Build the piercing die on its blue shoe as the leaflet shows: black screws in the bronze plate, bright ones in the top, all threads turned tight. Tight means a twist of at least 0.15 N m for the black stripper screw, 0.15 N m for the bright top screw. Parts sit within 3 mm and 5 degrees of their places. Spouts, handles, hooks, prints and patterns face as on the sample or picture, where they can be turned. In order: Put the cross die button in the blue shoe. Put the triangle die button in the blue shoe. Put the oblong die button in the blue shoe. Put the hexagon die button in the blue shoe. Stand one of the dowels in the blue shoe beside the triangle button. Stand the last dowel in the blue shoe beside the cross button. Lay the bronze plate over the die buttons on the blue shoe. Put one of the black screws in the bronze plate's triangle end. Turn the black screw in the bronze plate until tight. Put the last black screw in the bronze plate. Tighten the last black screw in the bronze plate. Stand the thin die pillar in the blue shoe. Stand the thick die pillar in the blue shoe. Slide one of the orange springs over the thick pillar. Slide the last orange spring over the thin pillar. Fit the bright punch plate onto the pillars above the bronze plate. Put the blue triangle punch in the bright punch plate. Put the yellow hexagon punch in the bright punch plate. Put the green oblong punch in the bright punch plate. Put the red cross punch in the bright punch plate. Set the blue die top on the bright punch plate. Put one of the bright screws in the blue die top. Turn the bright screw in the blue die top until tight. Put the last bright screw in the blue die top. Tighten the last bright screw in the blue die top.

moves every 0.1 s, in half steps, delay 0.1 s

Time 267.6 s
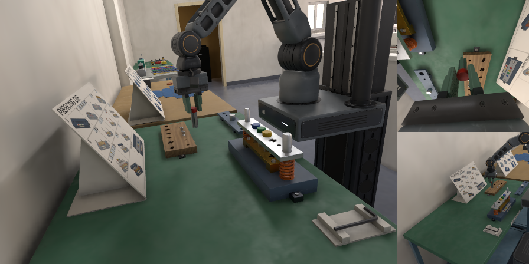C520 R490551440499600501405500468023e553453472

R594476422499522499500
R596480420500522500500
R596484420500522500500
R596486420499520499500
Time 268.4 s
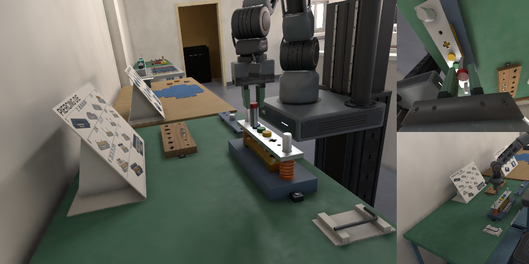C520 R531544407499600501400499495023e571449466

R530530473
R510528490499500499500
R501516499
hold
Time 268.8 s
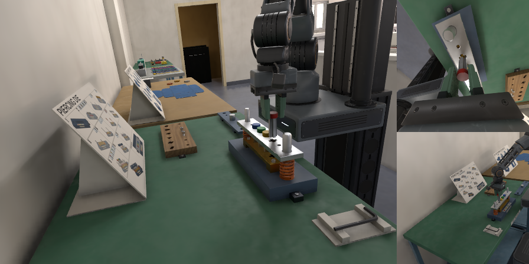C520 R539550401500600501400500496023e571451461

hold
R500500500
hold
R500502500
R501506501
R501508501
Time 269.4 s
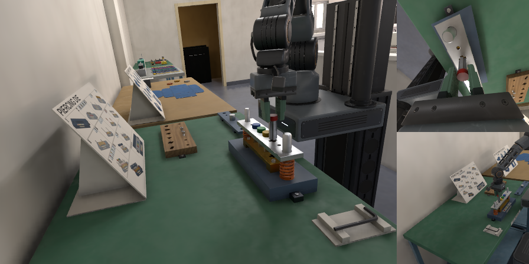C520 R539550400500600501400500496023e571451460

R500510500
R500510500
R500510500500502500500
R500510500
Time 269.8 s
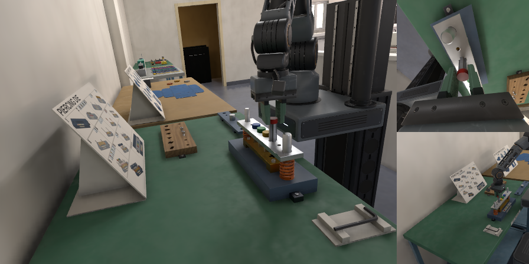C520 R539552400500600501400500496023e570451459

R500510500500500500500
R500510500
R500510500
R500510500
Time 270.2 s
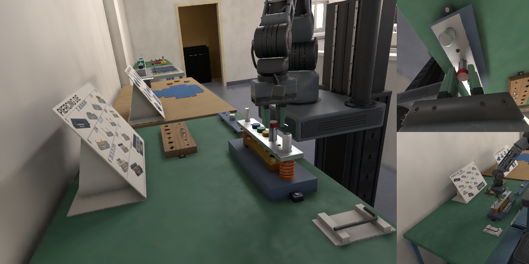C520 R539555400499600501400499497023e570452458

R500510500
R500510500
R500510500
R500510500
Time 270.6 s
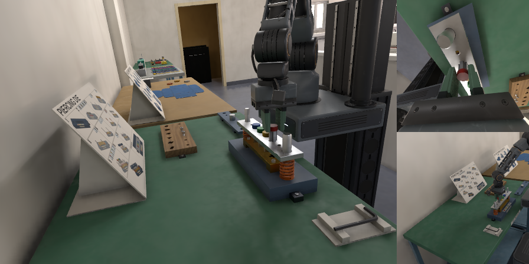C520 R539557400499600501400499497023e569453457

R500510500
R500510500
R500508500
R500508500
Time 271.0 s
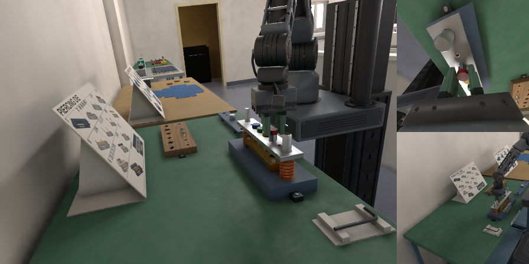C520 R539560400499600501400499497023e568454455

R500510500
R500510500
R500510500
R500510500
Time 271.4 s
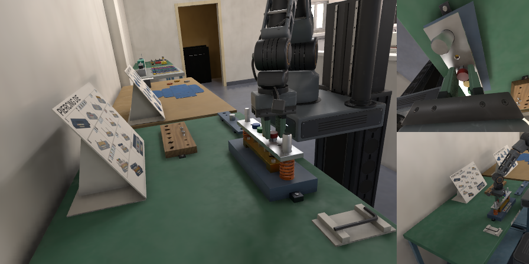C520 R539562400499600501400500497023e568454455

R500510500
R500510500
hold
hold
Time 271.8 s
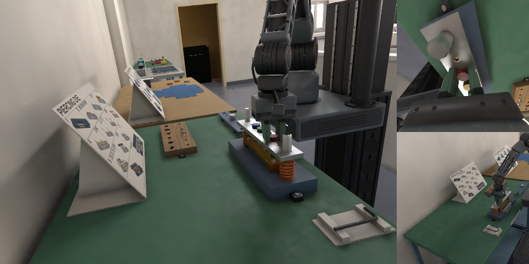C520 R539564400499600501400499497023e567455453

R500500500
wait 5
R500500500500500500510
R500500500500500500508
hold
hold
R500490500
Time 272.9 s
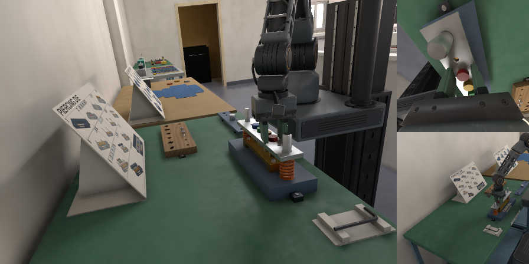C520 R539564400499600501400499497031e567455453

R501474501
R498454510
R497432525
R492428555500500500540
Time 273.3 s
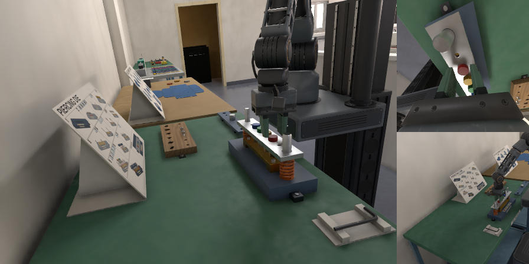C520 R538557402499600501400499497031e570451460

R489442589497498500540
R485464613497496500540
R485480624496494499540
R485492624496494499540
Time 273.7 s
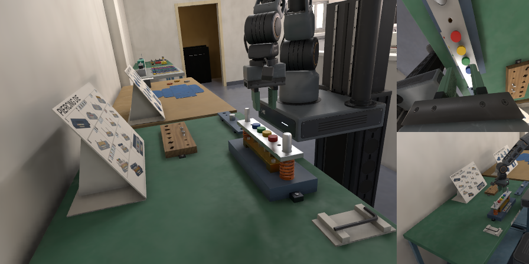C520 R536547418499600499400499495031e576446474

R483498626496494499532
R485504627494492497500
R486510626493492499500
R485514624494492500500
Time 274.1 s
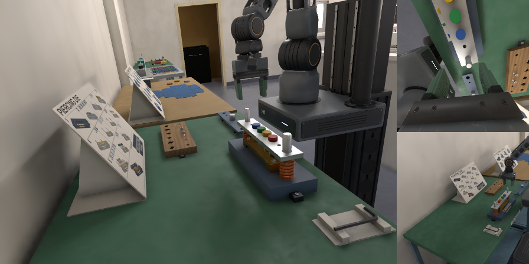C520 R533546445501600494400501490067e586444488

R482514619496492499500
R486510578
R494504531500498500500
R499502504
